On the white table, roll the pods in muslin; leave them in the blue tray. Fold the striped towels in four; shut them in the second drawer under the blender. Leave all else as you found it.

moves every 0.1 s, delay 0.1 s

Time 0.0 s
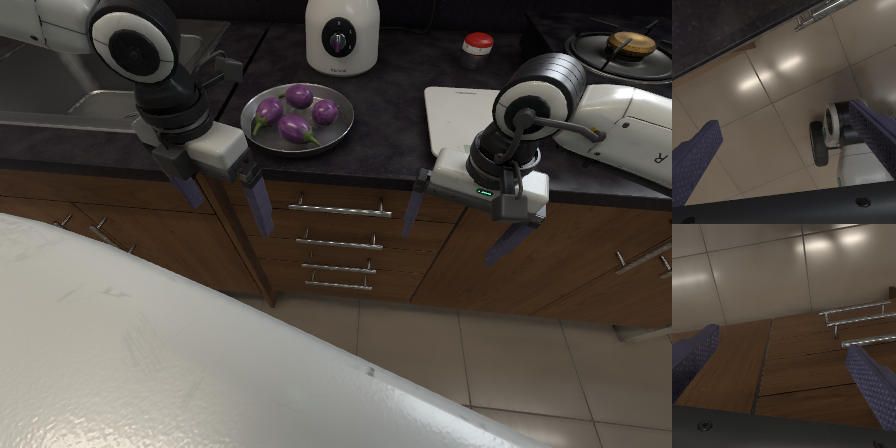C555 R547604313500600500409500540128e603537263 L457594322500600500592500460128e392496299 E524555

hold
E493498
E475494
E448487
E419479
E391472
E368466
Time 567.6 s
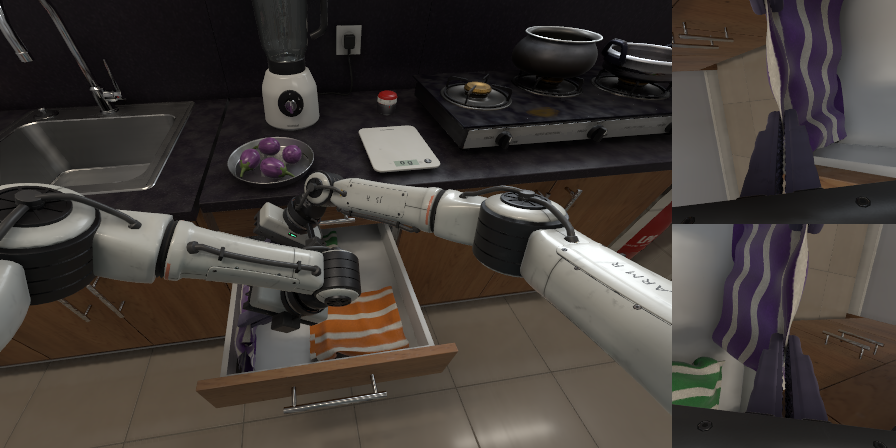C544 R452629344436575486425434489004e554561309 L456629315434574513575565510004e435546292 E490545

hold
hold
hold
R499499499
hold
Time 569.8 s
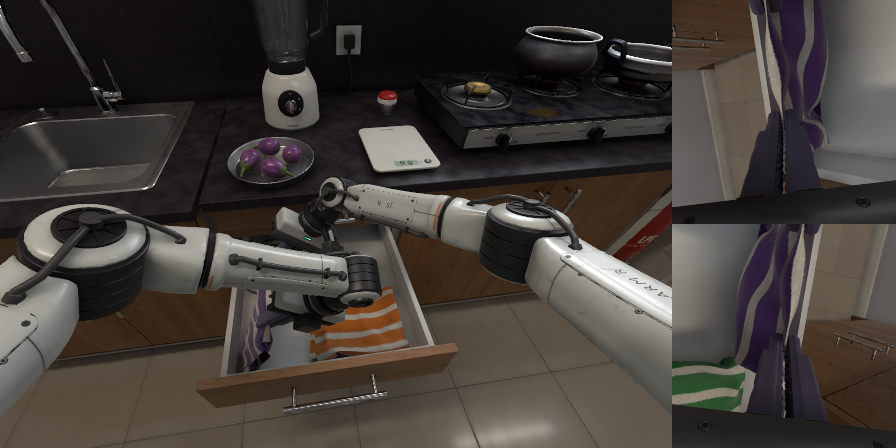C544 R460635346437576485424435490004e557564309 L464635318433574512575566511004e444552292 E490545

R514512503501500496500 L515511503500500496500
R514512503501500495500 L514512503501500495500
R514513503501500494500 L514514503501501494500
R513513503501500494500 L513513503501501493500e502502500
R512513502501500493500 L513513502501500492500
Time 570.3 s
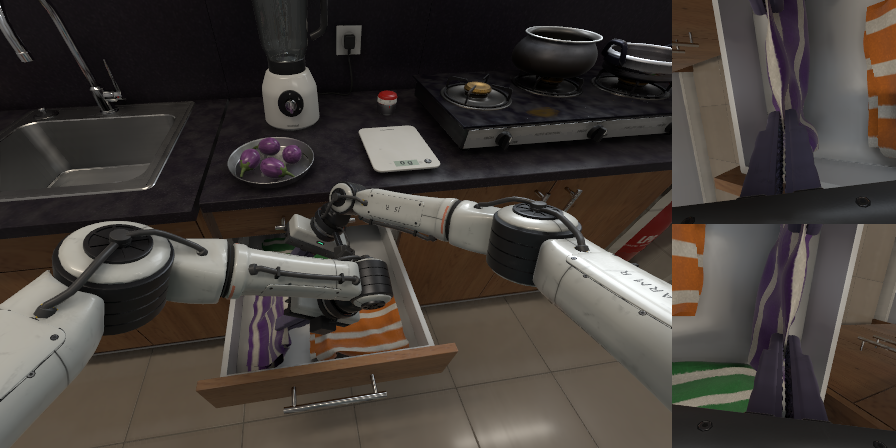C544 R468642348443581486419442489004e559564308 L472642320440579513580559512004e448556290 E490545

R512513502501500492500 L512513502501500492500
R512512502501500492500 L511513502501500492500
R511512502501500492500 L511512501501500492500
R510512501501500492500 L511511501502500492500
R509511501501500492500 L510511502502500492500
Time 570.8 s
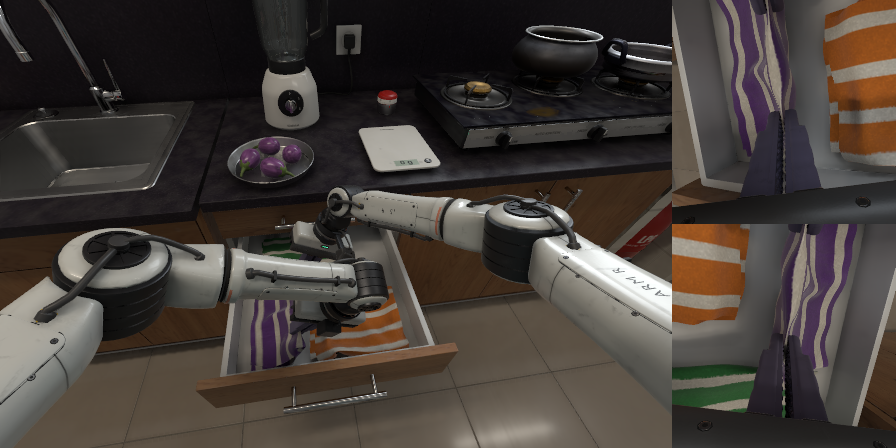C544 R475649349456589488412454488004e556563309 L478649321452587515588546513004e447557290 E490545

R509509502501500492500 L508510502501500492500
R508508502501500493500 L508509501501500493500
R508507501501500493500 L508507501501500493500
R506507500501500493500 L507506501501500493500
R505505501501500494500 L505505501501500494500
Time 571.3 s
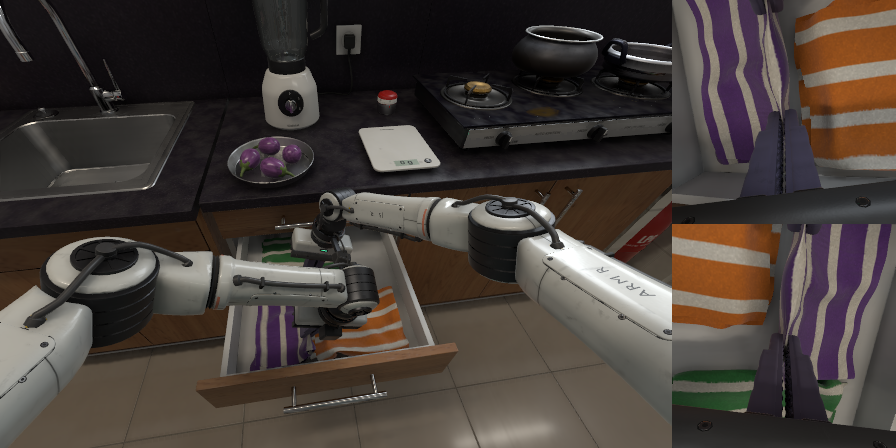C544 R479654349469594489406467487004e551562309 L483654321465592517593533514004e442560289 E490545

R503503501501500497500
L501501500
hold
hold
hold
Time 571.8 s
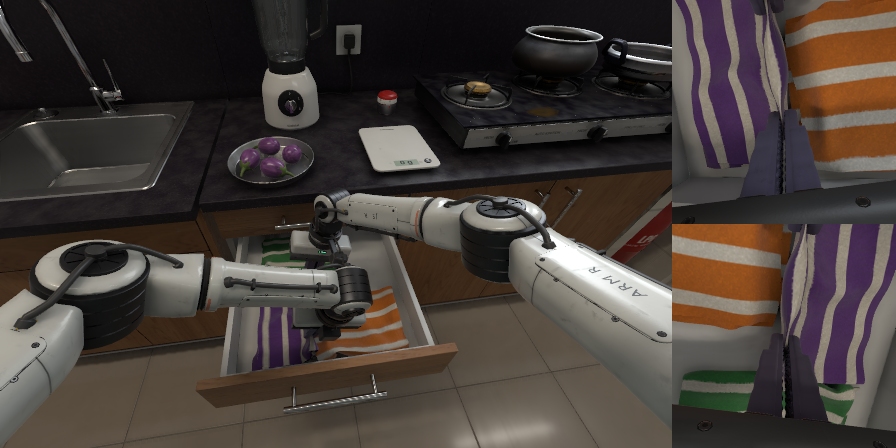C544 R481656350474596490405473487004e549562308 L485656322470594518595528514004e440560289 E490545

hold
R500500500500500500508 L500500500500500500508
hold
hold
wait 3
R500499500500500500520 L500499500500500500520
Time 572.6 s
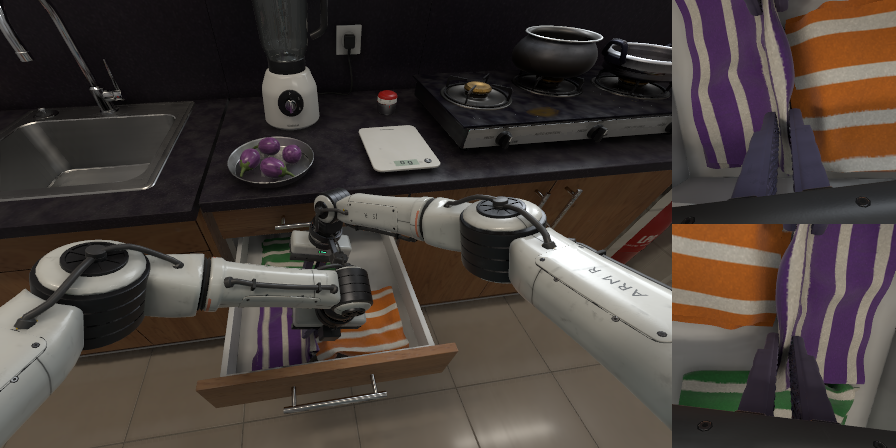C544 R481656350474596490405473487012e549562308 L485656322470594518595528514012e440560289 E490545

R500497500 L500497500
R500497500
hold
R501497500 L500497500
R502493500 L502493500
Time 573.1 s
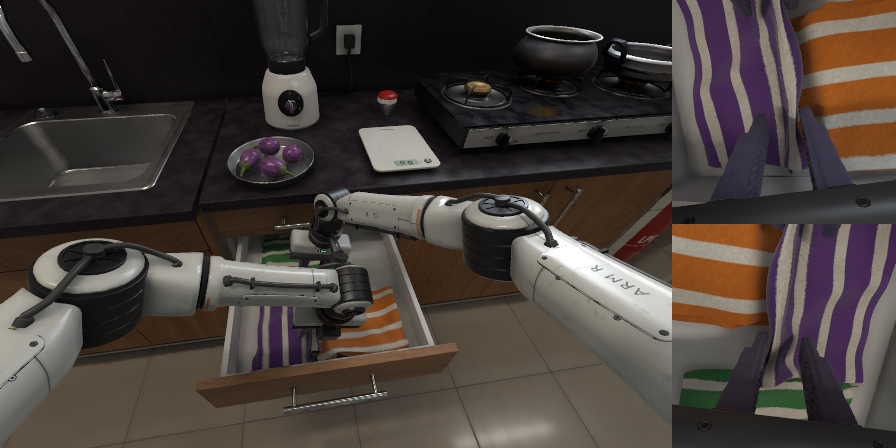C544 R481655350474596490405473487032e549562309 L485655322470594518595528514032e440560289 E490545

R504488500 L504488500
R505486501 L505485500e502490503
R506484501 L506484499e503489503
R506482501 L506483499e503490503
R506482501 L506483499
